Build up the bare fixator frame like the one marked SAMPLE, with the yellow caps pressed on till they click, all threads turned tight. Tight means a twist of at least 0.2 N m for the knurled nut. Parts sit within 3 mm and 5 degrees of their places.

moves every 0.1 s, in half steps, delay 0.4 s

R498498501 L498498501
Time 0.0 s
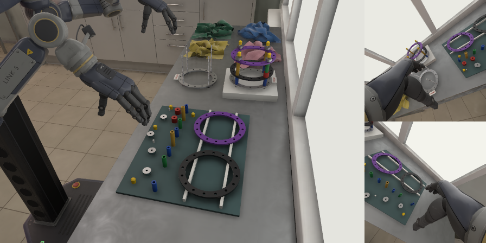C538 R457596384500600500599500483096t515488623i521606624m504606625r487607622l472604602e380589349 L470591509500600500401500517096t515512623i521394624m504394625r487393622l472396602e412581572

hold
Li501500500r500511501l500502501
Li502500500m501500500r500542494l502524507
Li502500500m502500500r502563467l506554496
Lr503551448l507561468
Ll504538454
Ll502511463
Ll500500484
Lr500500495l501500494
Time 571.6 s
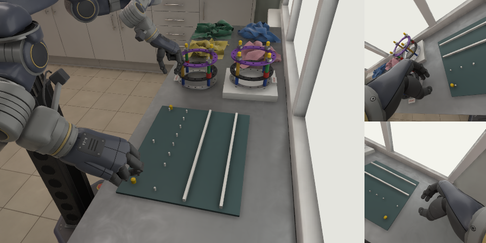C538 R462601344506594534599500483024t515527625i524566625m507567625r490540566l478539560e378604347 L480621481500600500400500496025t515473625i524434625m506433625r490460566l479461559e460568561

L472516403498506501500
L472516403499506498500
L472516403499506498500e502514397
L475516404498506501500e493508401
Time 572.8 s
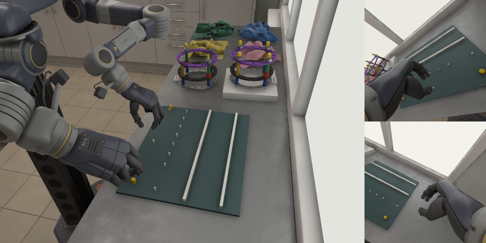C538 R462601344506594534599500483024t515527625i524566625m507567625r490540566l478539560e378604347 L464632415500600501400500509025t515473625i524434625m506433625r490460566l479461559e471576490

L477516421499504498500
L482524438499506498500
L489530459e464508467
L494530481498502501500
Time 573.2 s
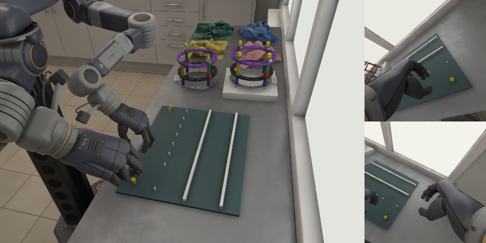C538 R462601344506594534599500483024t515527625i524566625m507567625r490540566l478539560e378604347 L458636393500600500401499513025t515473625i524434625m506433625r490460566l479461559e461577472

L498524494498502501500
L499512503
hold
hold
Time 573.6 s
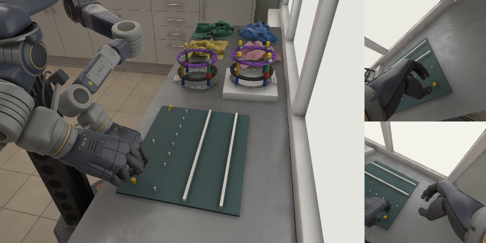C538 R462601344506594534599500483024t515527625i524566625m507567625r490540566l478539560e378604347 L455642381500600501401500516025t515473625i524434625m506433625r490460566l479461559e451579461

hold
hold
hold
hold
hold
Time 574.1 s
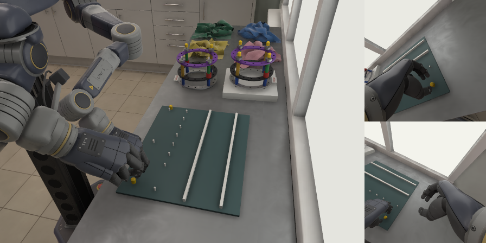C538 R462601344506594534599500483024t515527625i524566625m507567625r490540566l478539560e378604347 L455644380500600500401500516025t515473625i524434625m506433625r490460566l479461559e450581460

L498518505
L498538505
L499540503
L499530503
L497516503
hold
L499498503
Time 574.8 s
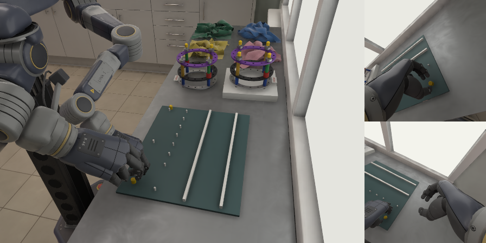C538 R462601344506594534599500483024t515527625i524566625m507567625r490540566l478539560e378604347 L455649381500600500401499516025t515473625i524434625m506433625r490460566l479461559e449583460

hold
Lt500495500i499503500m500504500
Lt500494500i499504500m500505500
Lt500494500i500504500
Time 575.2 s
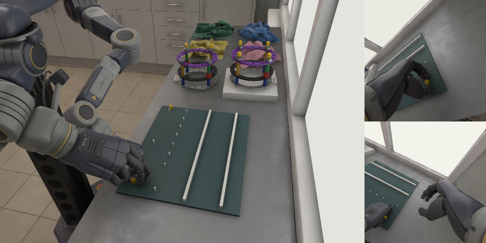C538 R462601344506594534599500483024t515527625i524566625m507567625r490540566l478539560e378604347 L455653381500600500401500516025t515473625i524434625m506433625r490460566l479461559e448585460

Lt500495500i500504500m500505500
Lt500495500i500504500m500505500
Lt500495500i500504500m500505500
Lt500495500i500504500m500505500
Lt500500499i500505500m499500500
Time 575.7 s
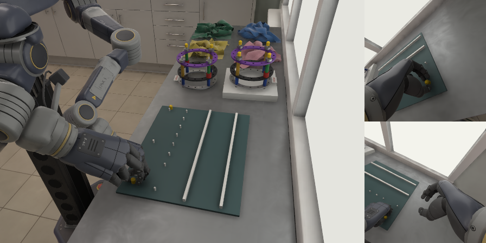C538 R462601344506594534599500483024t515527625i524566625m507567625r490540566l478539560e378604347 L455653381500600500401500516015t515468625i524438625m506438625r490460566l479461559e448585460

Lt500495498i500501500m500502499
Lt501490497i499502499m500503498r500500498l500500498
L497496503t501489497m500504498r500500497l501500497
L499478503i499503498
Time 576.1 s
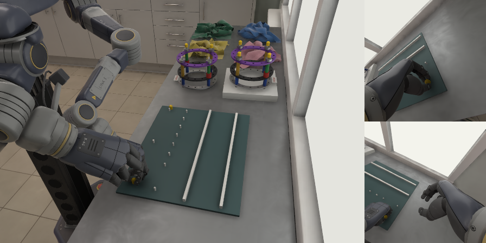C538 R462601344506594534599500483024t515527625i524566625m507567625r490540566l478539560e378604347 L455653381500600500401500516008t515465625i524442626m507442626r490460566l479461559e448585460

L499454503t501492498i499505498m500505498r500500497l501499497e507476501
L502430510r500500497e518460506
L508418523500498500500l500500498
L521432550t501491497i499504499r500500497l500500498
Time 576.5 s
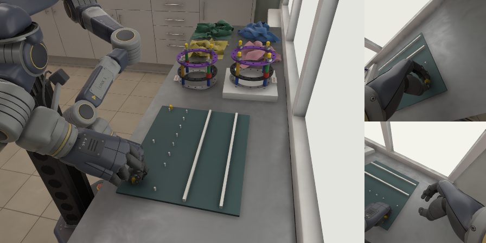C538 R462601344506594534599500483024t515527625i524566625m507567625r490540566l478539560e378604347 L455652381500600500401500516006t515463624i524441626m506442625r490460564l479461557e449585460

L535452577500496500500t501489497m499505498l500500498
L543470592t501488496i499505498r500499497l500499498e561486576
L546478598500496500500i499506498l500499498e555488583
L544482599m500506497e547492586
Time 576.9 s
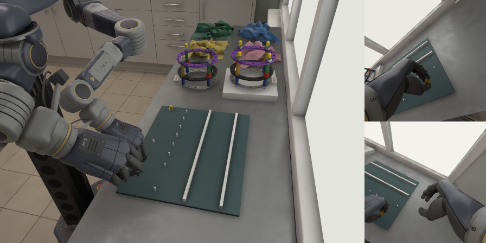C538 R462601344506594534599500483024t515527625i524566625m507567625r490540566l478539560e378604347 L456637384500600500401500516006t516463625i524442625m507443625r491460561l479460554e453578462

L542482595500496500500r499499499l500499499e541488587
L542484595r499499499e534492590
L545480596502498499500e527490595
L545482596503496501500e520490598
